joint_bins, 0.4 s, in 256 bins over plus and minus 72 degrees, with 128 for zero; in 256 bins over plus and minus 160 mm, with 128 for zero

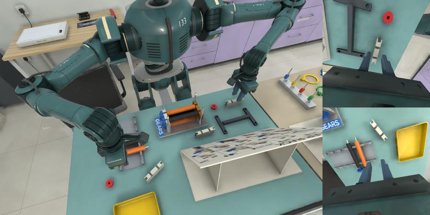R joints 89 56 -80 100 -89 99 -42, 466 -284 157, 0 -1 -100, 100 -7 0, 27. L joints 107 71 -120 134 -95 76 -32, 320 267 67, 0 0 -100, -100 7 0, 30. Torso joints 385. Base. Camera 690 -193 661, -59 14 -80, 32 95 -7

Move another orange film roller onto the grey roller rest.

129 112 130 151 133 130 166 63 142 136 142 128 147 148 124 70 128 128 128 128
